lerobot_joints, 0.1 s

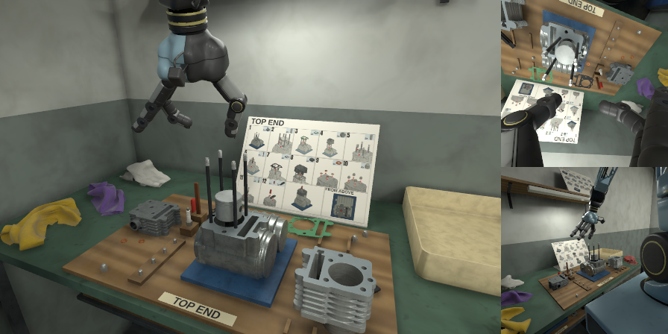R joints 33 -2 18 124 20 43 -137, 575 -66 326, 31 15 -94, -34 94 4, 64, tips 0 -53 176, 30 121 160, 0 34 162, -30 121 160. Torso joints 458. Base. Camera 139 -407 442, 82 45 -35, 48 -88 -1
{"j1.pos": 32.9, "j2.pos": -1.6, "j3.pos": 18.5, "j4.pos": 124.0, "j5.pos": 19.8, "j6.pos": 43.3, "j7.pos": -136.6, "grip.pos": 42, "thumb_x.pos": 0.0, "thumb_y.pos": -53.3, "thumb_z.pos": 176.0, "index_x.pos": 30.3, "index_y.pos": 121.0, "index_z.pos": 160.3, "middle_x.pos": 0.0, "middle_y.pos": 33.9, "middle_z.pos": 161.6, "ring_x.pos": -30.3, "ring_y.pos": 121.0, "ring_z.pos": 160.3, "t1.pos": 457.6, "forward.pos": 0.0, "left.pos": 0.0, "turn_left.pos": 0.0}

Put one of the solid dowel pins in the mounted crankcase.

{"j1.pos": 31.4, "j2.pos": -2.2, "j3.pos": 18.5, "j4.pos": 128.4, "j5.pos": 28.4, "j6.pos": 38.4, "j7.pos": -145.8, "grip.pos": 30, "thumb_x.pos": 0.0, "thumb_y.pos": -42.3, "thumb_z.pos": 167.0, "index_x.pos": 30.3, "index_y.pos": 124.6, "index_z.pos": 157.4, "middle_x.pos": 0.0, "middle_y.pos": 23.9, "middle_z.pos": 159.6, "ring_x.pos": -30.3, "ring_y.pos": 124.6, "ring_z.pos": 157.4, "t1.pos": 457.6, "forward.pos": 0.0, "left.pos": 0.0, "turn_left.pos": 0.0}
